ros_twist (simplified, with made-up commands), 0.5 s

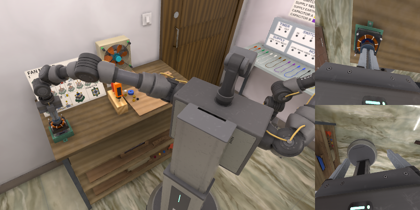R 344 -186 912, 0 1 -100, 0 -100 -1, 110. L -285 752 960, 0 2 -100, 93 -37 0, 8. Base. Camera -587 -134 1762, 61 42 -67, 58 -81 2

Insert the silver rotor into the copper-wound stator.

right_twist: {linear: {x: 0.000, y: 0.001, z: 0.000}, angular: {x: 0.00, y: 0.00, z: 0.00}}
right_gripper: {position: 0.110}
left_twist: {linear: {x: -0.009, y: 0.007, z: 0.046}, angular: {x: 0.04, y: 0.00, z: 0.01}}
left_gripper: {position: 0.000}
cmd_vel: {linear: {x: 0.000, y: 0.000}, angular: {z: 0.000}}
